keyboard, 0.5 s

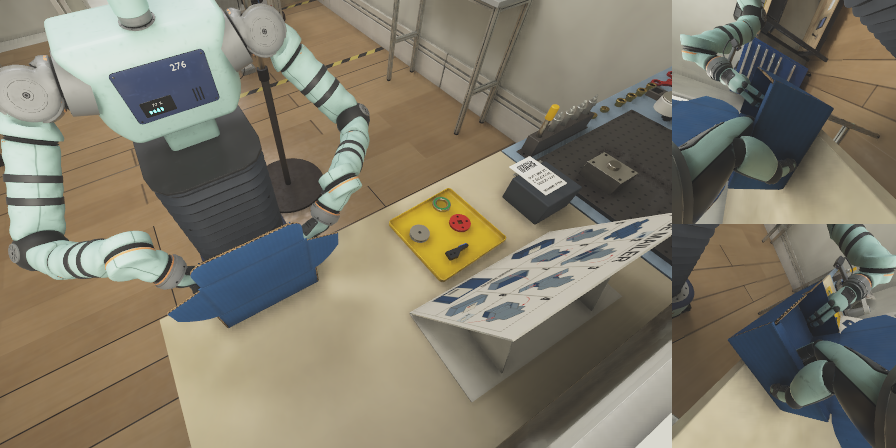R -282 649 273, 3 94 -33, 89 12 44, 4, tips 13 34 103, 21 51 103, 2 51 102. L -90 664 376, 6 95 -32, 88 10 47, 4, tips 12 -36 102, 18 -52 105, 4 -53 104. Base. Camera 1463, -3 81 58, 100 4 0

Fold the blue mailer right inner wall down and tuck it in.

R> a2 f2 s1 i5 q4 l10 x4 thumb 3 9 -8 middle 0 -1 -1 L> x3
